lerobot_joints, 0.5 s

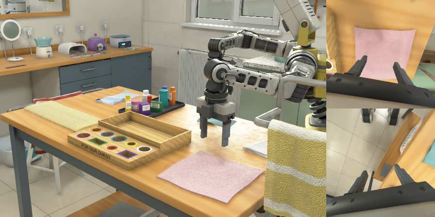R joints 100 9 -92 86 -80 90 -121, 429 25 82, 0 0 -100, -31 95 0, 75. L joints 15 91 4 54 81 -107 24, 276 698 111, -1 -3 -100, -88 48 -1, 74. Torso joints 333. Base. Camera 58 1767 553, 32 -90 -31, -94 -34 1
{"right_j1.pos": 100.0, "right_j2.pos": 9.4, "right_j3.pos": -92.3, "right_j4.pos": 86.1, "right_j5.pos": -80.0, "right_j6.pos": 89.8, "right_j7.pos": -121.4, "right_grip.pos": 68, "left_j1.pos": 15.0, "left_j2.pos": 90.7, "left_j3.pos": 3.6, "left_j4.pos": 53.9, "left_j5.pos": 80.8, "left_j6.pos": -106.8, "left_j7.pos": 24.0, "left_grip.pos": 68, "t1.pos": 333.0, "forward.pos": 0.0, "left.pos": 0.0, "turn_left.pos": 0.0}

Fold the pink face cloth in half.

{"right_j1.pos": 100.1, "right_j2.pos": 9.4, "right_j3.pos": -92.3, "right_j4.pos": 86.1, "right_j5.pos": -80.0, "right_j6.pos": 89.8, "right_j7.pos": -121.5, "right_grip.pos": 68, "left_j1.pos": 45.1, "left_j2.pos": 95.3, "left_j3.pos": -28.4, "left_j4.pos": 48.8, "left_j5.pos": 81.7, "left_j6.pos": -105.3, "left_j7.pos": 21.7, "left_grip.pos": 68, "t1.pos": 333.2, "forward.pos": 0.0, "left.pos": 0.0, "turn_left.pos": 0.0}
